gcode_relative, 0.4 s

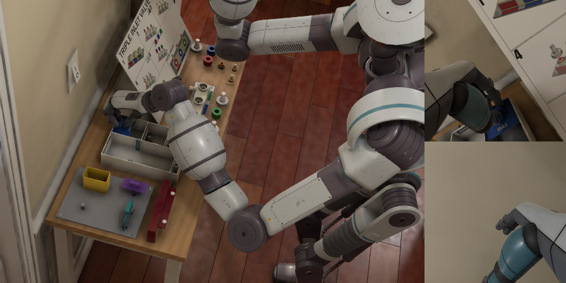R 717 -100 661, 69 72 -9, 72 -69 7, 119, tips 21 -14 152, 30 130 154, 6 130 155. L 759 -54 70, 14 -2 -99, -97 20 -14, 5, tips 21 -46 152, 34 -72 154, 8 -71 154. Camera 574 1358 1775, -5 -63 -78, -99 -8 12

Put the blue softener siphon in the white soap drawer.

T1 G91 G1 X0.4 Y-0.5 Z-1.3
T2 G91 G1 X2.4 Y-0.8 Z14.3 A-0.4 B-0.9 C0.0 S0.0
